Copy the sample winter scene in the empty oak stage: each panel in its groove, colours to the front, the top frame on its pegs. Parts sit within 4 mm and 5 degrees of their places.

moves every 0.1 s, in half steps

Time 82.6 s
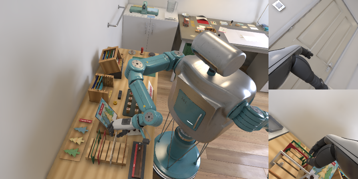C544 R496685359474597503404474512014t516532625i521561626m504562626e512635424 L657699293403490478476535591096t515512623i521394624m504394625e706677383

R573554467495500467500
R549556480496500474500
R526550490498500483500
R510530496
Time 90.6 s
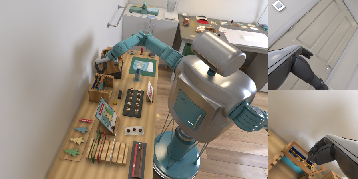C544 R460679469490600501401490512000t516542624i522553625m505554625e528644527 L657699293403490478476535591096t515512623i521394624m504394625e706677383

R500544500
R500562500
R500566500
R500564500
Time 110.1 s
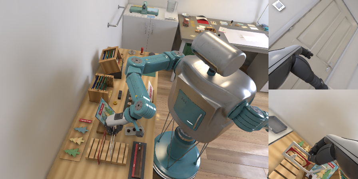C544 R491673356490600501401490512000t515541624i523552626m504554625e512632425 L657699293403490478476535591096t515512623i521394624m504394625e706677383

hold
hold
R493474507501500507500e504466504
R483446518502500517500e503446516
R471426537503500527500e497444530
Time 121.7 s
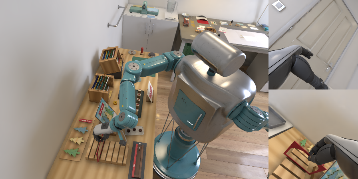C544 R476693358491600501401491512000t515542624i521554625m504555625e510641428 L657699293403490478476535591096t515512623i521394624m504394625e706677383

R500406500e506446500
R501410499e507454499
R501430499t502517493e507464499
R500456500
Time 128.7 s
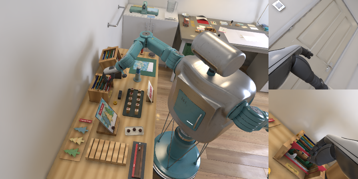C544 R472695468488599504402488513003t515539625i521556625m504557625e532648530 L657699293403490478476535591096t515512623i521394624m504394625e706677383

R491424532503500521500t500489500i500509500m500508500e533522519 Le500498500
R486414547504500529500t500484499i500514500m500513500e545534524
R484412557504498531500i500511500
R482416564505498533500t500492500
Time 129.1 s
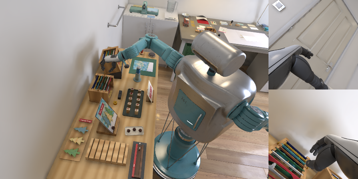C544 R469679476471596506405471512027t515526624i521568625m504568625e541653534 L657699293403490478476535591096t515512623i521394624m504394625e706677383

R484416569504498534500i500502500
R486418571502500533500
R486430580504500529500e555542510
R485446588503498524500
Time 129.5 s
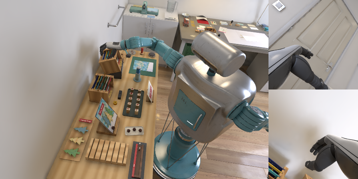C544 R464661494449585508415448509032t514523624i521570625m504570625e553661538 L657699293403490478476535591096t515512623i521394624m504394625e706677383

R486468598502498517500
R490486609
R495498612501500504500e554526500
R501502612e550524498
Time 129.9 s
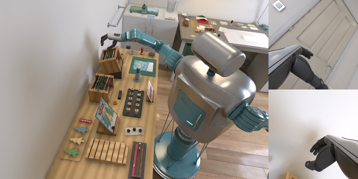C544 R462658517443582508418443508032t514523624i521570625m504570625e566667539 L657699293403490478476535591096t515512623i521394624m504394625e706677383

R508502611500500503500e547516498
R515502610500500503500e545508500
R521500610500500503500e540504499
R528500609500500503500e537502499
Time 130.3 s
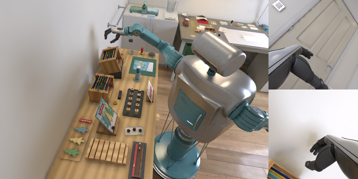C544 R466658540442581507419441508032t514523624i521570625m504570625e575669538 L657699293403490478476535591096t515512623i521394624m504394625e706677383

R534500607e534500499
R540504604e528500499
R543518596500498500500e523508496
R543538587500498497500e523514493
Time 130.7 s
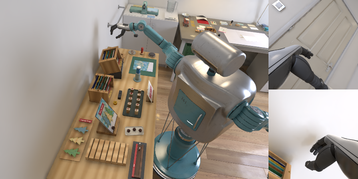C544 R474660561441581506420441508032t514523624i521570625m504570625e581670538 L657699293403490478476535591096t515512623i521394624m504394625e706677383

R538562576499500487500e514508495
R535580563499500474500e506498500
R530588554498500467500
R530588551498500464500
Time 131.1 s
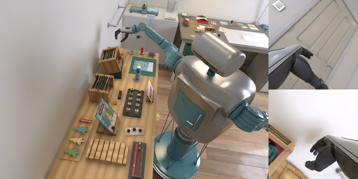C544 R482677574457590505410457508032t514523624i521570625m504570625e582670538 L657699293403490478476535591096t515512623i521394624m504394625e706677383

R529588547496500463500
R527592543496500460500
R521596535498500462500
R514600528498500462500
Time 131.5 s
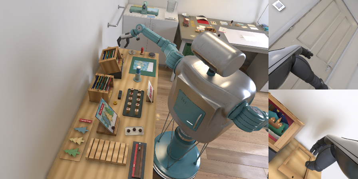C544 R489698582483598502402483509032t514523624i521570625m504570625e578666540 L657699293403490478476535591096t515512623i521394624m504394625e706677383

R510604520496500463500
R509602516498500467500
R505586512500500476500
R503562506501500486500
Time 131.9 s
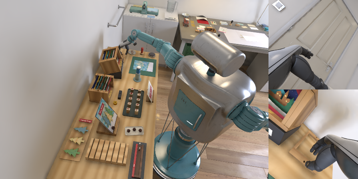C544 R491717585504600500400504508032t514523624i521570625m504570625e567665540 L657699293403490478476535591096t515512623i521394624m504394625e706677383

R500534503500500494500
hold
R499500499
hold
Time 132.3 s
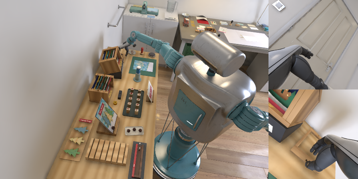C544 R491720586505600500400505508032t514523624i521570625m504570625e565666539 L657699293403490478476535591096t515512623i521394624m504394625e706677383

hold
R500506503
R503514506
R501522504
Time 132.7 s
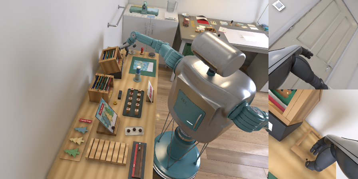C544 R491722586505600500400505508032t514523624i521570625m504570625e565666539 L657699293403490478476535591096t515512623i521394624m504394625e706677383

R501524501
R500522500
R500518500
R500514500
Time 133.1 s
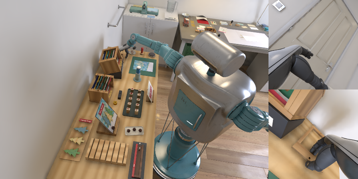C544 R491726586505600500400505508032t514523624i521570625m504570625e564668538 L657699293403490478476535591096t515512623i521394624m504394625e706677383

R500510500
R500506500
R500504500
hold
Ri500501501
hold
Rt501506500i500497500m500496500
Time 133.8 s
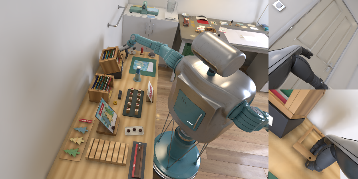C544 R491727586505600500400505509031t514523624i521569625m504570625e563669538 L657699293403490478476535591096t515512623i521394624m504394625e706677383

Rt501505500i500495500
Rt500505500m500496500
Rt500505500i500495500m500496500
Rt500499500i500499500m500496500
Rt500503499i500497499m501500500
Rt501511497i500493498m501498499
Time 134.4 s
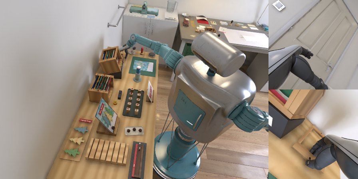C544 R491727586505600500400505508023t515527624i521566625m504566625e563669538 L657699293403490478476535591096t515512623i521394624m504394625e706677383

Rt502518495i500489497m500496498
R503500500t502519495i500488497m500495498
R503496500m500494498
R501488501
R500482500499500501500
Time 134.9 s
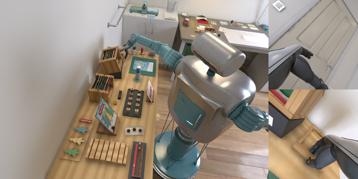C544 R491726586505600500400505509021t515530624i522565626m504566625e564668538 L657699293403490478476535591096t515512623i521394624m504394625e706677383

R500478500500500503500
R500474500501500504500
R500470500501500504500
R500466500500500506500
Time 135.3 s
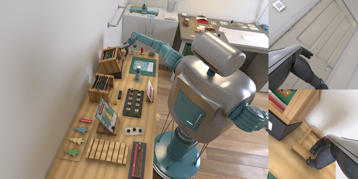C544 R491721586503600500400503508021t515530624i522565626m504566625e566667539 L657699293403490478476535591096t515512623i521394624m504394625e706677383

R500464500
R501466499501500504500
R501476499
R500490500500500503500
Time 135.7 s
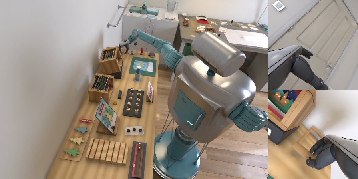C544 R491714586500600501400500509021t515530624i522565626m504566625e569665540 L657699293403490478476535591096t515512623i521394624m504394625e706677383

hold
hold
R500498500
R500494500
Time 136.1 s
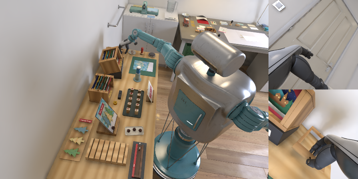C544 R491714586499600500400499509021t515530624i522565626m504566625e569665540 L657699293403490478476535591096t515512623i521394624m504394625e706677383

R500474500
R500446500
R501418499500498503500
R501402499500496506500
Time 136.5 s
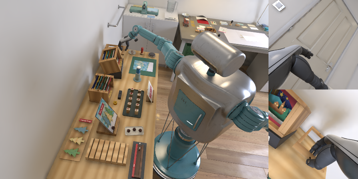C544 R491704586499600500400499508021t515530624i522565626m504566625e570661541 L657699293403490478476535591096t515512623i521394624m504394625e706677383

R501402499501488513500i499487496
R503408497500478518500
R505416493499474525500
R505424485497474527500
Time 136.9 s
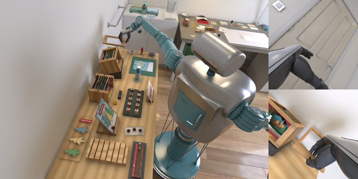C544 R491684585486599499401486495021t515530624i521565626m504566625e570656542 L657699293403490478476535591096t515512623i521394624m504394625e706677383

R506434473496474525500
R503444462496474525500
R502462442496472522500
R500478422495470518500
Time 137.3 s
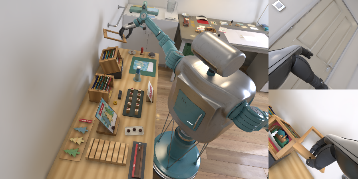C544 R491672577469595493408468477021t515530624i521565626m504566625e573659541 L657699293403490478476535591096t515512623i521394624m504394625e706677383

R495490405495466510500
R493496396497464500500
R486498392499464496500
R482498393500464494500
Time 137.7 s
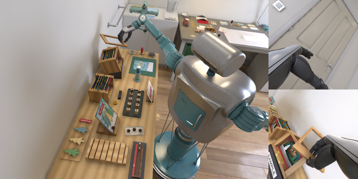C544 R490670556470594484417466455021t515530624i521565626m504566625e575664540 L657699293403490478476535591096t515512623i521394624m504394625e706677383

R476500392500464497500
R473502392500464497500
R469500394500466497500
R465498395500466497500
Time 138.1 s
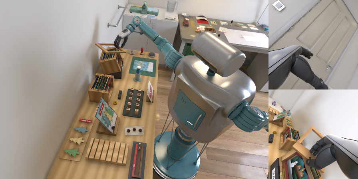C544 R484670533477595478431468435021t515530624i521565626m504566625e569664540 L657699293403490478476535591096t515512623i521394624m504394625e706677383

R462500397500464497500e445490496
R457502399499464499500e437488492
R454500401500464500500e434484489
R451504404501466499500
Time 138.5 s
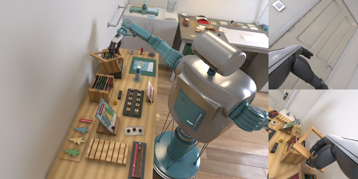C544 R476670511485595474450469419021t515530624i521565626m504566625e557661539 L657699293403490478476535591096t515512623i521394624m504394625e706677383

R452512414507468496500
R454524425513470494500
R463540441520472493500
R470554452523472493500
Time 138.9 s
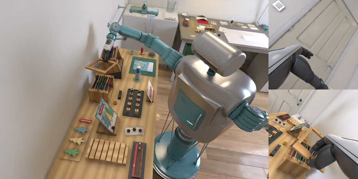C544 R467676495495598480468480407021t515530624i521565626m504566625e541652535 L657699293403490478476535591096t515512623i521394624m504394625e706677383

R475564460524474494500
R479568468523476496500
R487562477519480497500
R492550485513486499500
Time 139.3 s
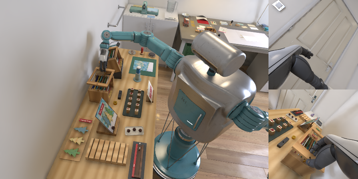C544 R463689489501600496485496401021t515530624i521565626m504566625e531646529 L657699293403490478476535591096t515512623i521394624m504394625e706677383

R497528494507494499500
R499508499
hold
hold
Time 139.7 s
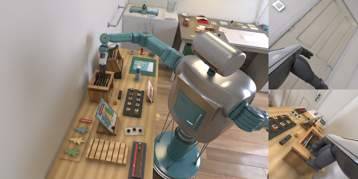C544 R462693488502600499488500401021t515530624i521565626m504566625e530646528 L657699293403490478476535591096t515512623i521394624m504394625e706677383

R499502499499502501500
hold
R499504499499502501500t502516495m500493497
R500506500
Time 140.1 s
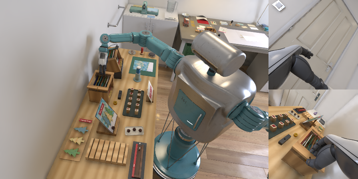C544 R462694488501600499486499401021t515530624i521565626m504566625e530646528 L657699293403490478476535591096t515512623i521394624m504394625e706677383

R500508500
R500508500
R500510500
R500510500
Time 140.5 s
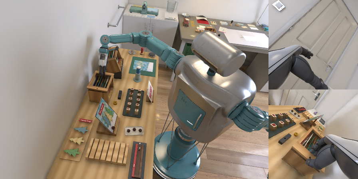C544 R462696488501600499486499401021t516529624i521565626m504565625e530646528 L657699293403490478476535591096t515512623i521394624m504394625e706677383

R500512500
R500512500
R500510500
R500506500
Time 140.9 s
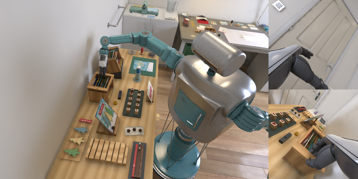C544 R462698488501600499486499401021t516529624i521565625m504565625e530646528 L657699293403490478476535591096t515512623i521394624m504394625e706677383

hold
hold
R500492500
R500482500
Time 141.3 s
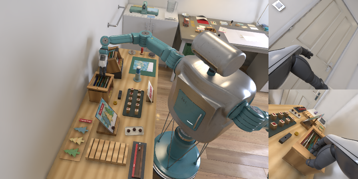C544 R462697488501600499486499401021t516529624i521565625m504565625e530646528 L657699293403490478476535591096t515512623i521394624m504394625e706677383

R500478500
R500478500
R500486500
hold
